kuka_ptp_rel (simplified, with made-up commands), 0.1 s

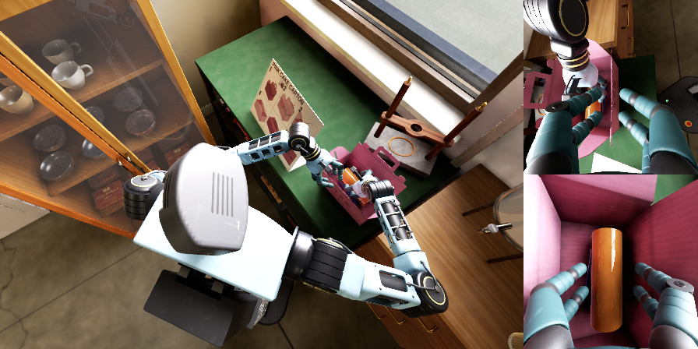R joints 3 66 -24 110 54 -50 62, 480 -324 93, 47 17 -87, 78 -54 31, 63, tips 19 -40 131, 19 39 131, -19 40 131, -19 -41 131. L joints 49 -7 -57 84 -121 80 -151, 397 -216 237, -8 -62 -78, -78 53 -34, 23, tips 19 20 131, 19 -19 131, -19 -19 131, -19 19 131. Torso joints 867. Base. Camera -10 -177 1065, 37 22 -90, 36 -93 -8

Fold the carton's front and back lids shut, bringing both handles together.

R: PTP_REL {A1 0.87, A2 1.89, A3 1.61, A4 0.46, A5 4.44, A6 -1.74, A7 -0.76}
R: GRIP(57.0)
R: SET_thumb({thumb_x 0.0, thumb_y 5.8, thumb_z 0.0})
R: SET_index({index_x 0.0, index_y -5.7, index_z 0.1})
R: SET_middle({middle_x 0.0, middle_y -6.3, middle_z 0.0})
R: SET_ring({ring_x 0.0, ring_y 6.4, ring_z 0.0})
L: GRIP(23.1)
